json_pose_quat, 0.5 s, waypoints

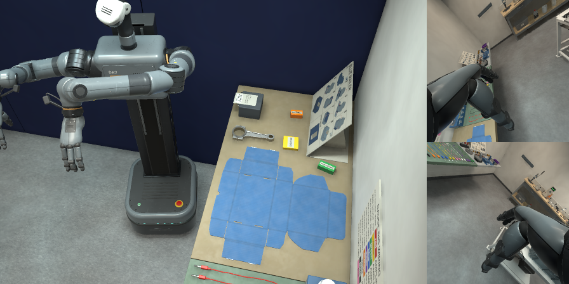R 382 -472 1163, 0 0 -100, 100 0 0, 96, tips 17 -13 122, 29 106 123, 6 107 125, -18 107 121. L 595 -114 1307, 0 0 -100, -100 0 0, 96, tips 17 13 122, 29 -106 123, 6 -107 125, -18 -107 121. Base. Camera 1471 370 2406, -64 -2 -77, 0 100 -2
{"right": {"position": [0.382, -0.472, 1.163], "rotation": [0.000, -0.707, -0.707, -0.001], "gripper": 0.096, "thumb": [0.017, -0.013, 0.122], "index": [0.029, 0.106, 0.123], "middle": [0.006, 0.107, 0.125], "ring": [-0.018, 0.107, 0.121]}, "left": {"position": [0.595, -0.114, 1.307], "rotation": [0.001, -0.707, 0.707, 0.001], "gripper": 0.096, "thumb": [0.017, 0.013, 0.122], "index": [0.029, -0.106, 0.123], "middle": [0.006, -0.107, 0.125], "ring": [-0.018, -0.107, 0.121]}, "base": [0.000, 0.000, 0.000]}

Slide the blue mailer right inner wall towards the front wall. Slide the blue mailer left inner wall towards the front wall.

{"right": {"position": [0.383, -0.470, 1.164], "rotation": [0.000, -0.707, -0.707, 0.000]}, "left": {"position": [0.596, -0.113, 1.307], "rotation": [0.000, -0.707, 0.707, 0.000]}, "base": [0.046, 0.000, 0.000]}
